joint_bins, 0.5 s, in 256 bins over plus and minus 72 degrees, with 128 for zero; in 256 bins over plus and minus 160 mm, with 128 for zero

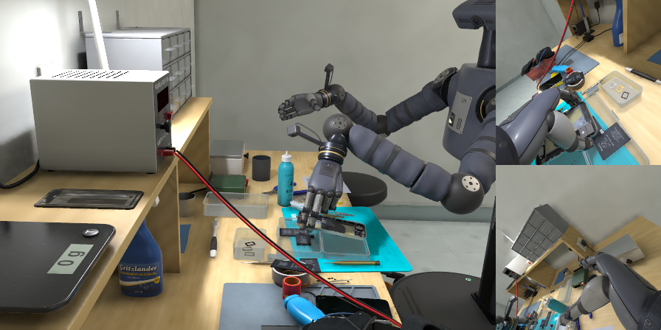R joints 40 38 -29 110 60 -40 86, 601 -80 217, 16 98 -15, 98 -17 -6, 96, tips 15 -12 123, 21 106 124, 4 106 125, -13 107 122, -28 104 102. L joints 50 45 -29 88 17 -108 90, 606 459 68, 19 -2 -98, -15 -99 -1, 72, tips 16 -5 125, 24 -91 126, 6 -91 125, -10 -42 56, -22 -41 51. Torso joints 496. Camera 711 1511 527, 3 -95 -30, -100 -4 1

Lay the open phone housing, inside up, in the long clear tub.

128 128 128 128 128 128 128 255 128 128 128 128 128 128 128 128 128 128 128 128 128 128 128 149 107 120 105 113 134 136 152 128 128 128 128 128 128 128 128 128 128 128 128 128 128 128 128
